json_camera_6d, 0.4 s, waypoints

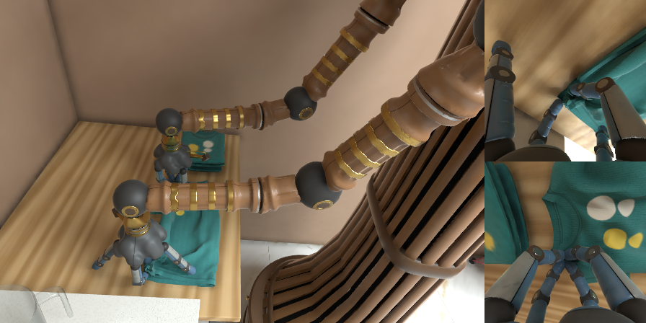R -243 67 1129, -11 64 76, -74 46 -49, 4, tips 0 -13 176, 13 -2 175, -2 11 175, -14 2 176. L -267 296 864, -10 77 64, 0 -64 77, 27, tips 0 28 176, 130 0 170, 0 -19 174, -127 0 172. Camera 827, 12 -77 -63
{"right": {"position": [-0.243, 0.067, 1.129], "rotation": [0.663, 0.614, -0.428, -0.741, 0.455, -0.493], "gripper": 0.004, "thumb": [0.000, -0.013, 0.176], "index": [0.013, -0.002, 0.175], "middle": [-0.002, 0.011, 0.175], "ring": [-0.014, 0.002, 0.176]}, "left": {"position": [-0.267, 0.296, 0.864], "rotation": [-0.995, -0.073, -0.066, -0.004, -0.639, 0.769], "gripper": 0.027, "thumb": [0.000, 0.028, 0.176], "index": [0.130, 0.000, 0.170], "middle": [0.000, -0.019, 0.174], "ring": [-0.127, 0.000, 0.172]}}

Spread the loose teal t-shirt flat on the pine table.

{"right": {"position": [-0.243, 0.067, 1.129], "rotation": [0.663, 0.614, -0.428, -0.741, 0.455, -0.493], "gripper": 0.000, "thumb": [0.000, -0.006, 0.172], "index": [0.003, 0.000, 0.170], "middle": [0.000, 0.003, 0.170], "ring": [-0.002, 0.000, 0.169]}, "left": {"position": [-0.268, 0.301, 0.868], "rotation": [-0.995, -0.073, -0.066, -0.004, -0.639, 0.769], "gripper": 0.035, "thumb": [0.000, 0.031, 0.178], "index": [0.134, 0.000, 0.167], "middle": [0.000, -0.025, 0.178], "ring": [-0.139, 0.000, 0.164]}}
